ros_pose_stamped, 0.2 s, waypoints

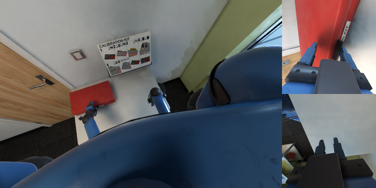R 310 -221 104, 0 0 -100, 100 0 0, 28. L 496 286 72, 71 0 -71, -71 0 -71, 70. Base. Head -22 66. Camera 86 -22 942, 38 -15 -91, -37 -93 0
right_pose: {position: {x: 0.3103, y: -0.2214, z: 0.1044}, orientation: {x: -0.707, y: -0.707, z: 0.002, w: 0.001}}
right_gripper: {position: 0.0278}
left_pose: {position: {x: 0.4957, y: 0.2864, z: 0.0725}, orientation: {x: -0.654, y: 0.653, z: -0.270, w: 0.271}}
left_gripper: {position: 0.0695}
base: {forward: 0.0000, left: 0.0000, turn_left: 0.000}
head: {pan: -0.384, tilt: 1.152}

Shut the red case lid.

right_pose: {position: {x: 0.3095, y: -0.2210, z: 0.1052}, orientation: {x: -0.707, y: -0.707, z: 0.002, w: 0.000}}
right_gripper: {position: 0.0678}
left_pose: {position: {x: 0.4787, y: 0.2868, z: 0.0872}, orientation: {x: -0.654, y: 0.653, z: -0.270, w: 0.271}}
left_gripper: {position: 0.0795}
base: {forward: -0.0001, left: -0.0001, turn_left: 0.000}
